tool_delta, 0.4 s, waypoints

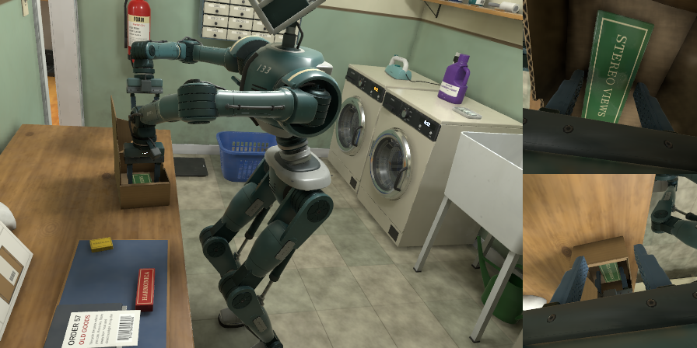R -319 503 1316, 13 94 -30, 93 0 37, 60. L -273 634 1107, -1 100 0, -93 -1 -36, 64. Base. Camera 1463, 6 45 89, 99 -14 0

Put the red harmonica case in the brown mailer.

R500500500 L515499420500500500500 B500500500
